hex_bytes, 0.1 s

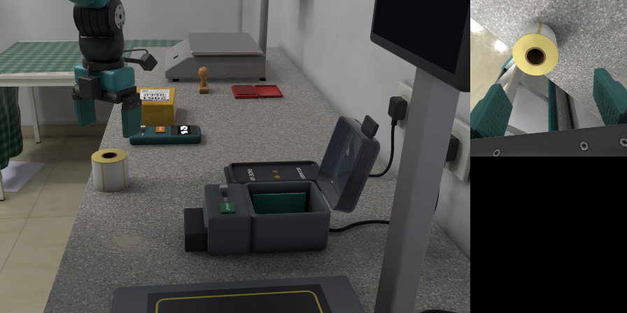R -220 319 844, 0 100 -1, 88 0 -48, 94. Camera 453, 1 41 91, 100 -2 0

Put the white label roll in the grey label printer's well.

81F7B7858800800800000
